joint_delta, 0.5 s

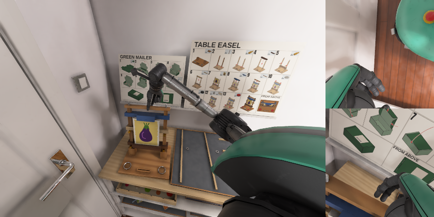R joints 53 49 -31 100 45 -100 73, 544 -299 1140, 3 30 -95, 73 -66 -18, 35, tips 15 22 124, 24 71 125, 6 72 125, -10 41 65, -22 40 58. L joints -12 9 5 33 -2 -25 -4, 4 360 482, -68 16 -72, -73 -9 67, 25, tips 15 -27 124, 21 -67 126, 4 -66 125, -12 -68 122, -27 -70 109. Torso joints 371. Base. Head -36 31. Camera 83 -53 1451, 68 -50 -53, -59 -81 1

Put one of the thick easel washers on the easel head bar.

R515501506499507484494501t500500500i500499500m500500500r500499501l501500501 L500500500500500500500501t500500500i500500499m500501500l500499500 E500500
